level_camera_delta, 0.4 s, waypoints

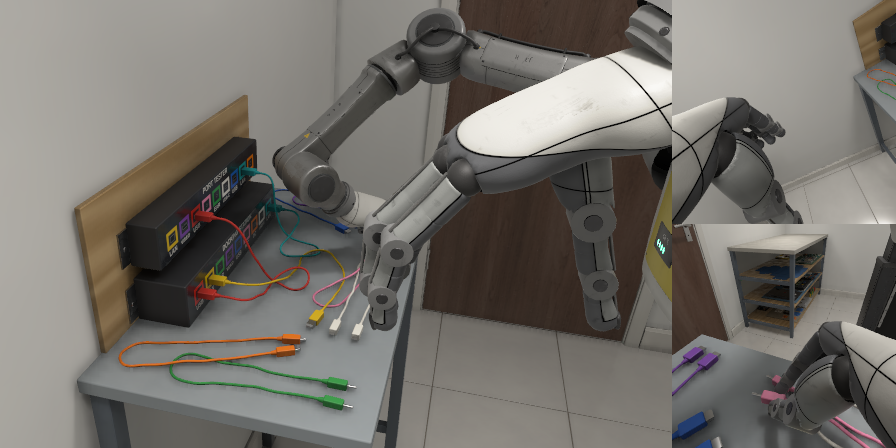R 94 547 1030, 6 82 57, 99 0 -11, 0, tips 16 37 134, 18 60 136, 7 48 71, -11 44 63. L 98 189 286, 0 100 0, 100 0 -8, 104, tips 9 10 133, 25 -112 135, 6 -113 135, -11 -113 131. Base. Camera 585, 2 46 89, 100 -4 0

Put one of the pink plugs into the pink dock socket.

R500493496500500500499t501513496i502487495m500501496r500503497 L500500500 B500500500
